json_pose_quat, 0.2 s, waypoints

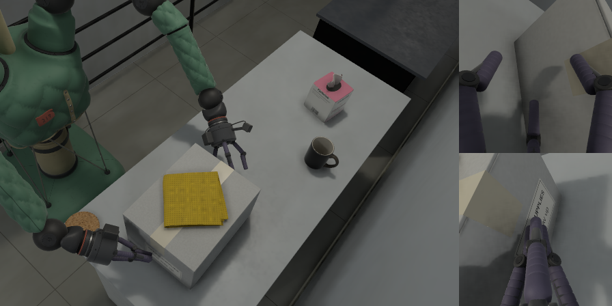R 805 -176 102, 76 54 -36, 57 -82 -1, 2. L 798 193 91, 82 -46 -35, 15 -43 89, 85. Camera 1076 -389 1124, -26 50 -83, 77 63 14
{"right": {"position": [0.805, -0.176, 0.102], "rotation": [0.174, -0.786, -0.245, -0.540], "gripper": 0.002}, "left": {"position": [0.798, 0.193, 0.091], "rotation": [0.441, 0.765, 0.303, 0.358], "gripper": 0.085}}

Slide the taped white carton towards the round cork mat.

{"right": {"position": [0.810, -0.157, 0.104], "rotation": [0.174, -0.786, -0.244, -0.541], "gripper": 0.000}, "left": {"position": [0.803, 0.174, 0.093], "rotation": [0.441, 0.764, 0.301, 0.362]}}
